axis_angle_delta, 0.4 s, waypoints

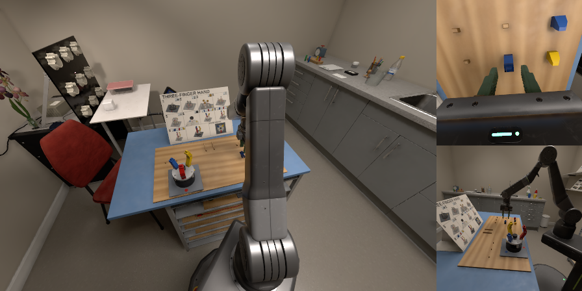R 503 250 80, -1 0 -100, -69 -73 1, 42. Base. Head 31 43. Camera -98 45 676, 62 38 -68, 52 -85 0

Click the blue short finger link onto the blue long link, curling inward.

position: 0.1 0.0 -5.4; rotation: 0.12 -0.33 -0.93 0.5
base: 0.0 0.0 0.0
